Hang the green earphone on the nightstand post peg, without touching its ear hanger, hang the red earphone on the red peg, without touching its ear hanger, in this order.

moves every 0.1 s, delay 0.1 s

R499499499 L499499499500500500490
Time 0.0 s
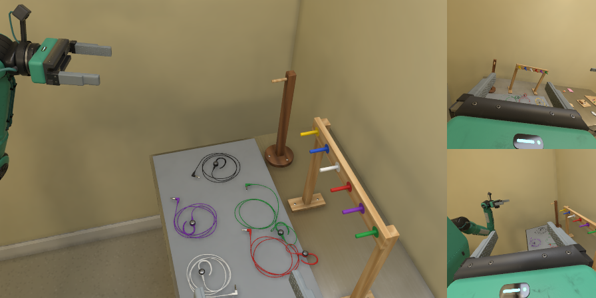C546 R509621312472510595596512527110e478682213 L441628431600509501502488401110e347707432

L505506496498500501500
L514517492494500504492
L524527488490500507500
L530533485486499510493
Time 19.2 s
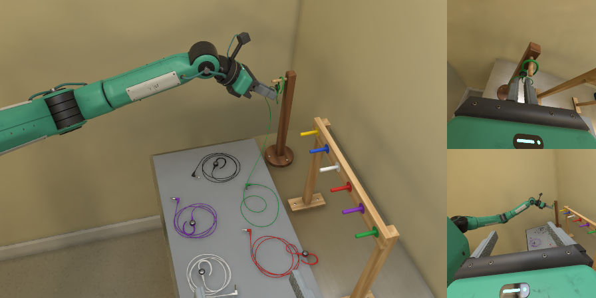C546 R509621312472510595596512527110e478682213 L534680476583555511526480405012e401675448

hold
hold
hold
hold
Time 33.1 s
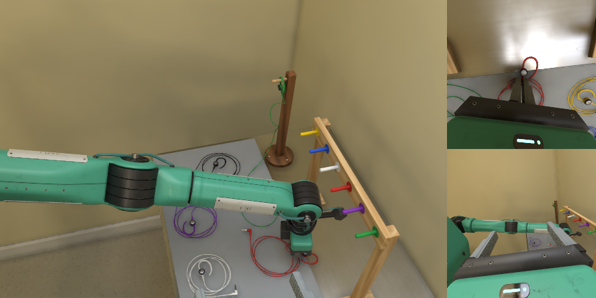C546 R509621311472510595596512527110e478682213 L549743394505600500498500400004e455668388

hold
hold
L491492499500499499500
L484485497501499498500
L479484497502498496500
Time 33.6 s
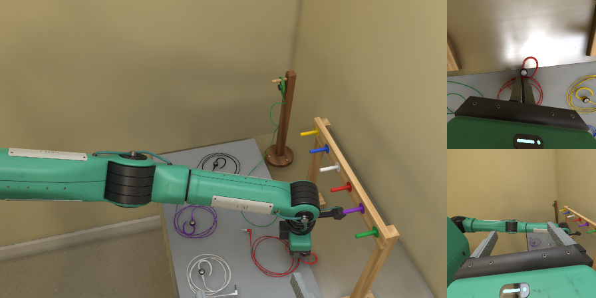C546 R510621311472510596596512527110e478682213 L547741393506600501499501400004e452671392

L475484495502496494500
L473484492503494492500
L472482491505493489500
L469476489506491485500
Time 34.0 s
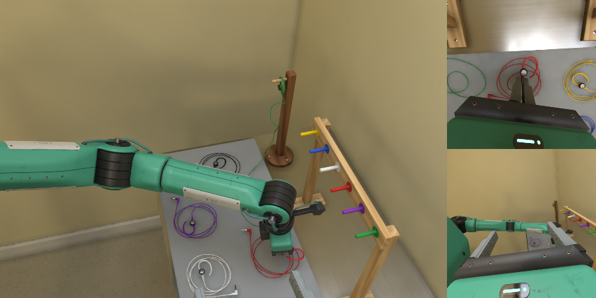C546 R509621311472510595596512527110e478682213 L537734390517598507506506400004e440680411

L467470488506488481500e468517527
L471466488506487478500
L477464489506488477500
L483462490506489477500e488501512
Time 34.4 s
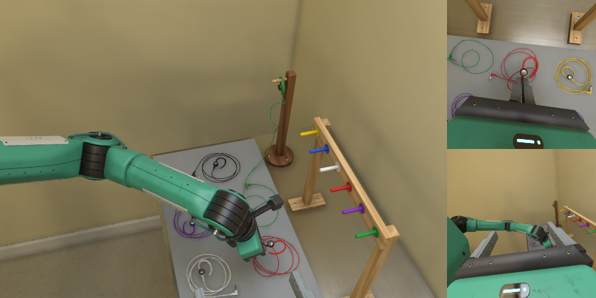C546 R509621311472510595596512527110e478682213 L524721385543588521525511404004e425687423

L488462491505489477500e496490513
L494463493503490478500e503480513
L499465493503492479500e513460517
L503466495502493480500e524434518
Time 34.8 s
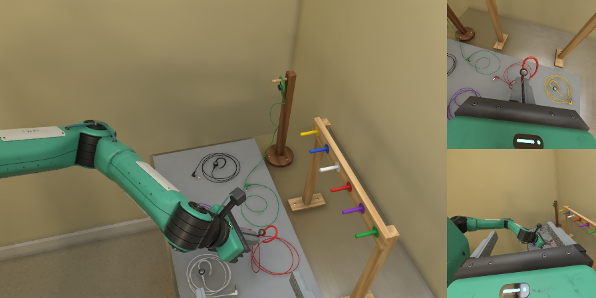C546 R509621311472510595596512527110e478682213 L520705382565568535543505410004e422684429

L507467497501494481500e529419512
L512468499501494481500e530412502
L519469501501495480500e531411487
L525468504501495479500e530414473
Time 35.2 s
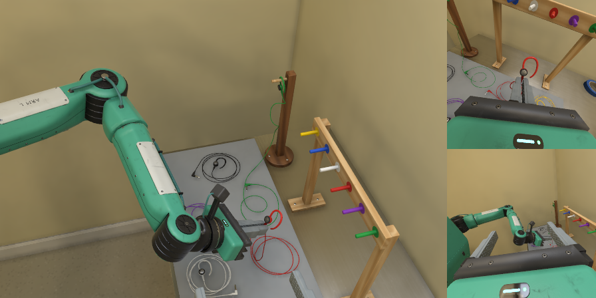C546 R509621312472510595596512527110e478682213 L525691380579544543551493414004e434651434

L529472506500496482500e526431465
L532478508500497485500e522450462
L529487507500498490500e515474472
L522493506500499495500e508493485
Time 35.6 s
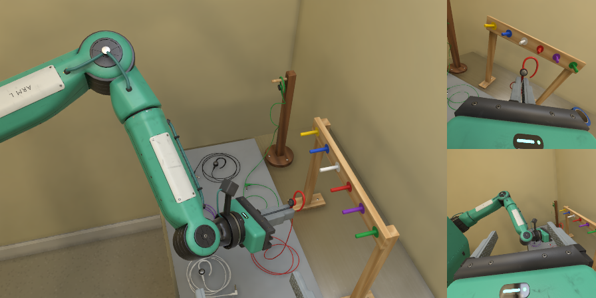C546 R509621311472510595596512527110e478682213 L539681383585522548552481417004e445620421

L511497504e504502494
Le501502499
hold
L498499500
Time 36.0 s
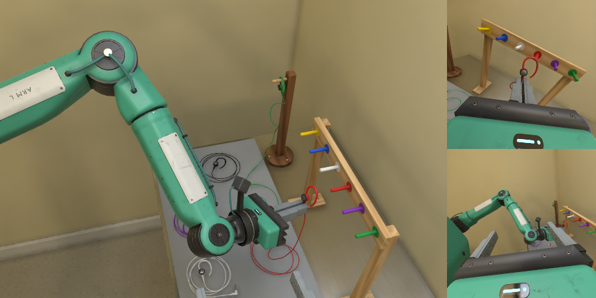C546 R509621311472510595596512527110e478682213 L544679384585520548552479417004e447618417

hold
hold
hold
hold
hold
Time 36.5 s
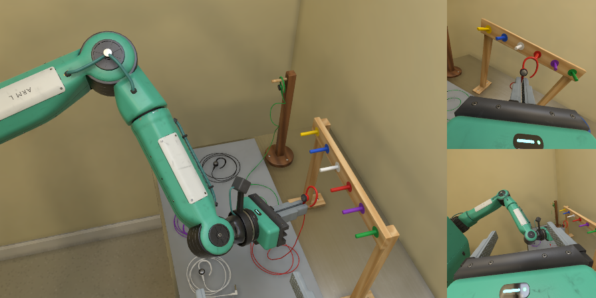C546 R509621311472510596596512527110e478682213 L544679384585520548552479417004e447618417

L504498501
L510497502
L513497502
L513498502
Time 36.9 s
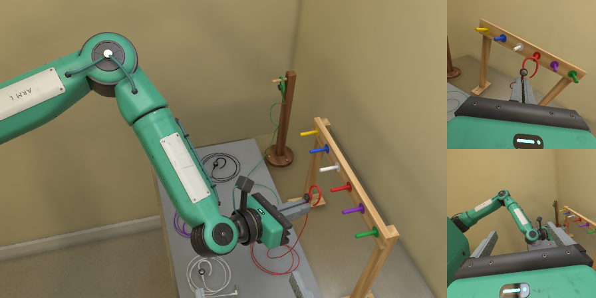C546 R509621311472510595596512527110e478682213 L546679385585520548552479417004e447618417

L513498502e504501493
L512498503
L512498504
L512500504
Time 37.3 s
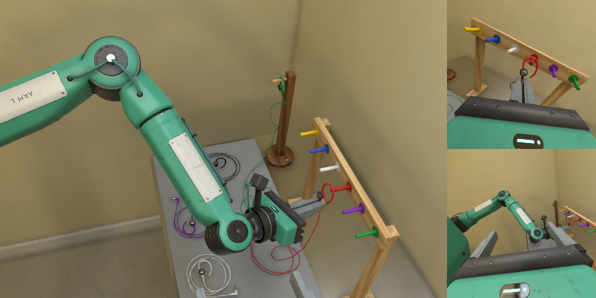C546 R509621311472510595596512527110e478682213 L552678386585520548552479417004e449619414

L511501503
L508502502
L505502501
L502502501
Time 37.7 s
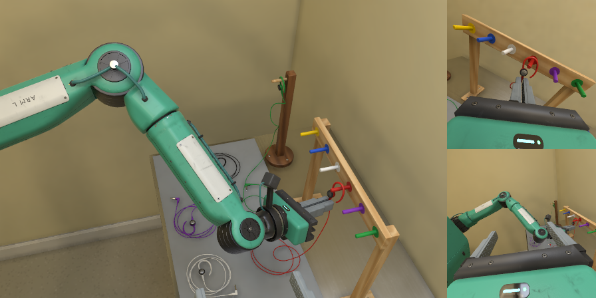C546 R509621311472510595596512527110e478682213 L558679387585520548552479417004e450621413

L500502501
L499500501
hold
hold
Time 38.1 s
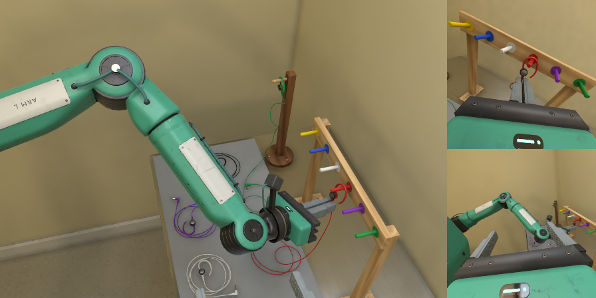C546 R509621311472510595596512527110e478682213 L559680387585520548552479417004e451622412

hold
L498499501500500500510
L498499501500500500505
L497499500
L487500498
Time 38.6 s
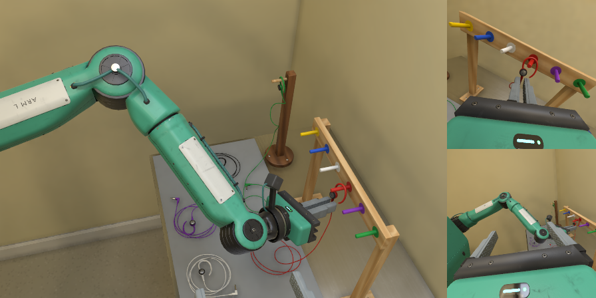C546 R509621311472510595596512527110e478682213 L559680387585520548552479417008e450622412

L476501495500500500524e496496506
L465500492e495493507
L458497490500500499540e493492510
L456493490500500499531e493491509
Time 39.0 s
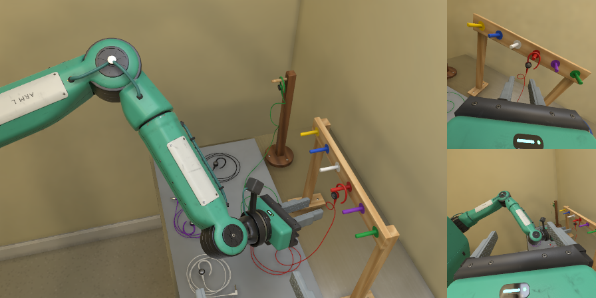C546 R509621311472510595596512527110e478682213 L547681384586520548551479417042e449620415

L459490491500500500520e493490508
L466489492e494490506
L474490494
L486494497
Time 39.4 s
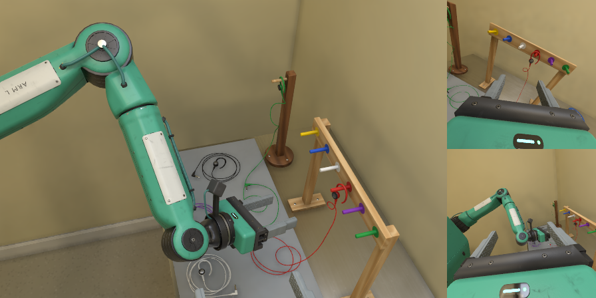C546 R509621311472510595596512527110e478682213 L531677380586520547551479416069e445615419

L495497499
hold
hold
hold
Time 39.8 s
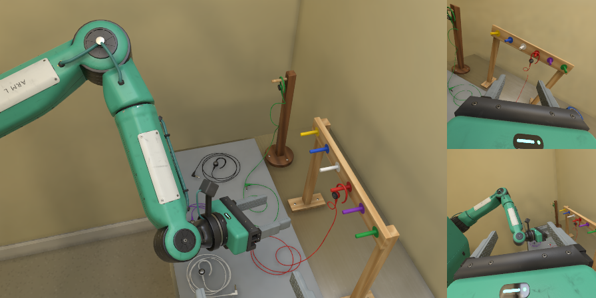C546 R509621311472510595596512527110e478682213 L529676379586520548551479417069e444614420

hold
hold
hold
hold
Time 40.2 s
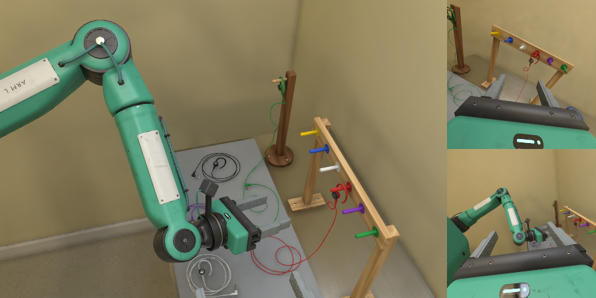C546 R509621311472510595596512527110e478682213 L529676379586520548551479417069e444614420

hold
hold
hold
hold
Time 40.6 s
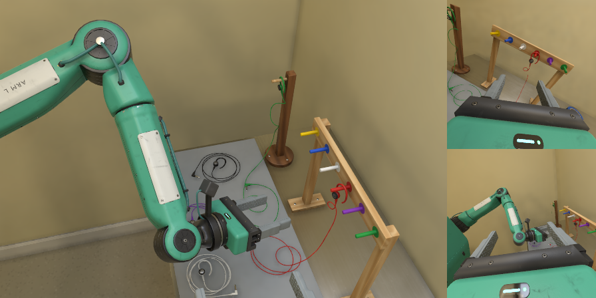C546 R509621311472510595596512527110e478682213 L529676379586520548551479417069e444614420

done
